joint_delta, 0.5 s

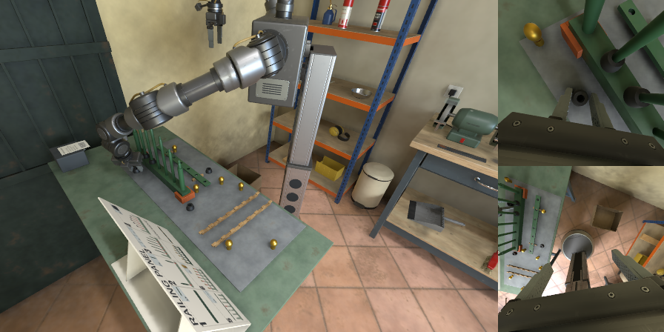R joints 156 17 -125 129 -41 42 -159, 361 -139 506, 0 0 -100, 0 -100 0, 110. L joints 65 29 -98 47 -46 20 34, 617 280 21, 10 -44 -89, -97 -23 0, 33. Torso joints 905. Base. Camera -37 1026 710, 14 -79 -60, -98 -21 6

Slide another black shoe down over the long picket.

R501500501501500500502500 L516531515559481477515467 B500500500
